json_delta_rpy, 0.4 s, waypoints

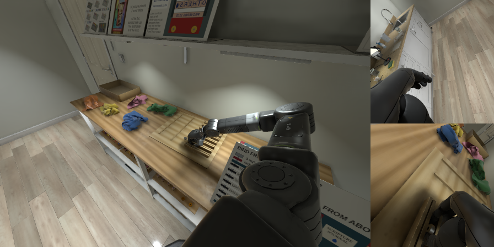R 399 -461 25, 1 -8 -100, 98 22 0, 7, tips 15 30 124, 16 60 125, 6 44 67, -10 40 59, -21 40 53. L 275 381 344, 0 0 -100, -87 -50 0, 96, tips 15 12 123, 21 -106 124, 4 -106 125, -13 -107 122, -28 -104 102. Base. Head -43 39. Camera 53 -59 622, 57 -53 -62, -68 -73 0

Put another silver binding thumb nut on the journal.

{"right": {"position": {"x": 0.5, "y": 0.1, "z": 17.1}, "grip": 0.00, "thumb": {"thumb_x": 0.9, "thumb_y": 7.8, "thumb_z": -1.9}, "index": {"index_x": 1.0, "index_y": -6.6, "index_z": -2.1}, "middle": {"middle_x": 0.0, "middle_y": 0.5, "middle_z": -2.2}, "ring": {"ring_x": -0.9, "ring_y": 1.6, "ring_z": -1.5}, "little": {"little_x": 0.4, "little_y": 0.1, "little_z": -0.1}}, "base": {"forward": -0.1, "left": 0.0, "turn_left": 0.0}, "head": {"pan": 0.1, "tilt": 0.0}}
